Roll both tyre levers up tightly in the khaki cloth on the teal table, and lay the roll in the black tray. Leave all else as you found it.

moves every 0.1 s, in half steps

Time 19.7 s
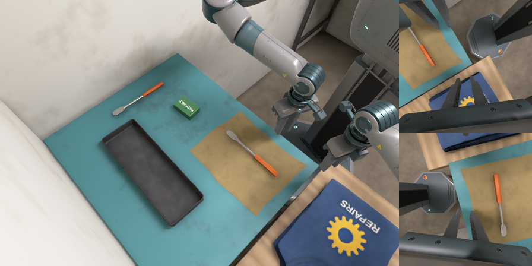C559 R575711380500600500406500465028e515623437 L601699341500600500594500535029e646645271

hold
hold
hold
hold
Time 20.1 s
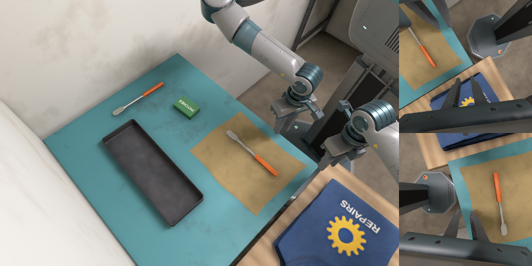C559 R574711381500600500406500465028e515623438 L600699342500600500594500534029e646645271

hold
hold
hold
hold
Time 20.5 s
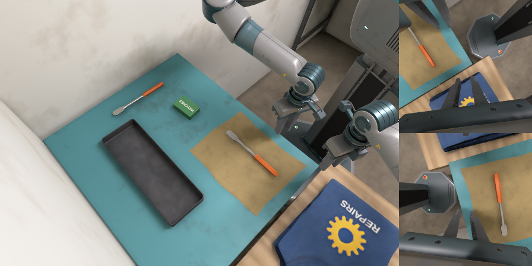C559 R574711380500600500406500465028e515623437 L601699341500600500594500535029e646645271

hold
hold
R478496510500508500500
R453492522500518500503
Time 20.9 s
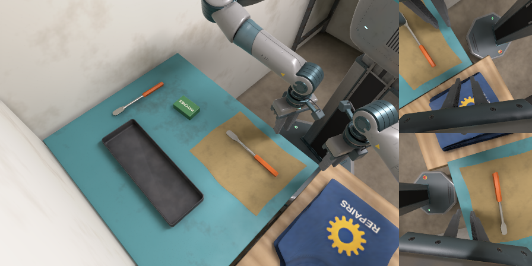C559 R572711381500600500406500467028e515623438 L601699341500600500594500535029e646645271

R415486535500530500500
R389484547500540500504
R370482552498546501500
R364480554498548501503
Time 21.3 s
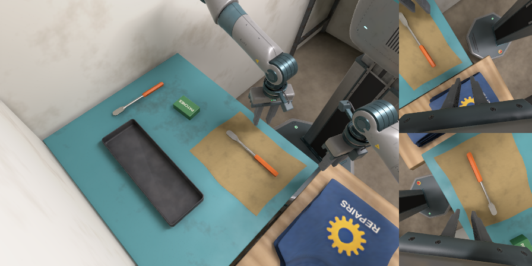C559 R553708388500600500400500490038e510620455 L601699341500600500594500535029e646645271

R359482556501548502500e488470617
R356486559501546502500e495474608
R349488559501544502500e499474603
R345490561500542500500e504482592
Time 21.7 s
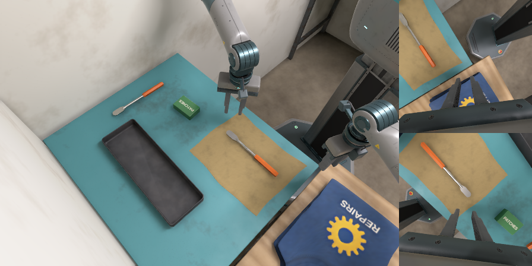C559 R528706398500600500402500518038e509615475 L601699341500600500594500535029e646645271

R344492561500542500500e507488583
R344496563501540502500e508494569
R344500563501540502500e508498550
R344502563501538502500e506500534
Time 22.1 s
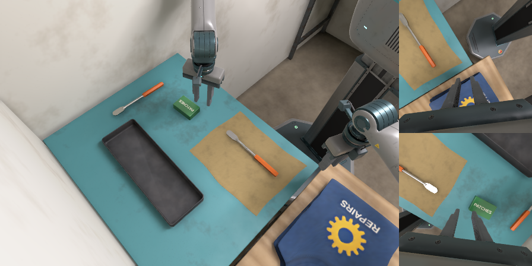C559 R500706409501600500409501541038e510614488 L601699342500600500594500535029e646645271

R347504560499538503500e504500522
R351506559499536503500
R361508555501534502500
R370510552501530502500
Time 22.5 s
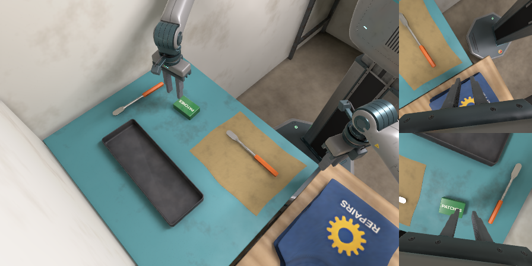C559 R475707419501600500420501559038e511614492 L601699342500600500594500535029e646645271

R379514548501528504500
R385514546501526504500
R396512540501524504500
R412510534501520502500e495516451
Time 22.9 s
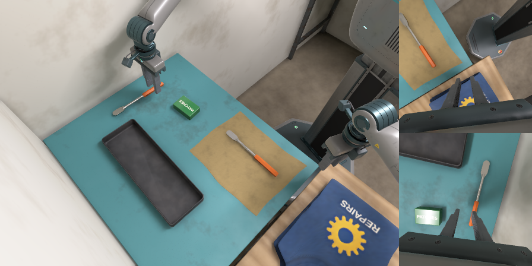C559 R455710427501600500430501571038e510617488 L601699342500600500594500535029e646645271

R436508523501514502500e497512456
R458504513499510503500e495508463
R481502507
R494498502
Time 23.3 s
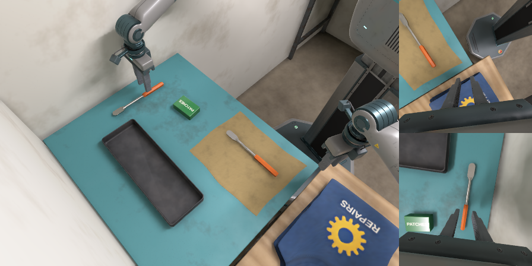C559 R447711429501600499434501575038e510619483 L601699342500600500594500535029e646645271

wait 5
R504496499
hold
hold
hold
R504510499
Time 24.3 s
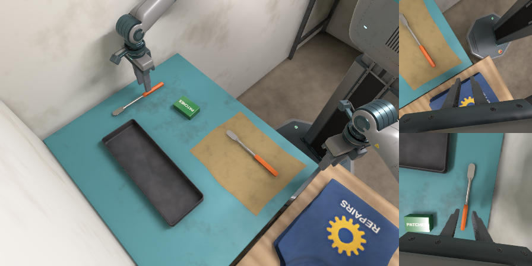C559 R447711429500600500434500575038e510618483 L601699342500600500594500535029e646645271

R504522499
R504540499
R503548497
R504546499
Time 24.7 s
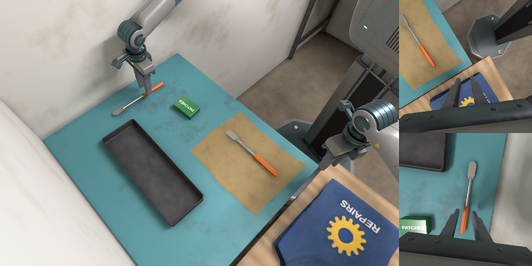C559 R447717428500600500434500575038e510622481 L601699342500600500594500535029e646645271

R504538499
R503524501
R502512499
R503504501
